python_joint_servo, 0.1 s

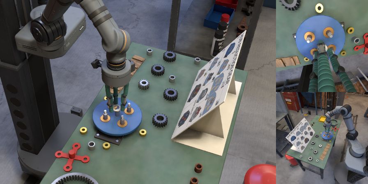R joints 56 -36 24 109 -14 55 -64, 469 -247 90, 0 0 -100, 49 -87 0, 33. Torso joints 753. Base. Camera 854 -1175 1135, -22 68 -70, 94 34 3
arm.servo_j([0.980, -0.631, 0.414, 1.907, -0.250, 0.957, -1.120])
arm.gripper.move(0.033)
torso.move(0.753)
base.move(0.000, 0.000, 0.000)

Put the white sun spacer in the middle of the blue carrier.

arm.servo_j([0.976, -0.629, 0.420, 1.899, -0.250, 0.961, -1.119])
arm.gripper.move(0.028)
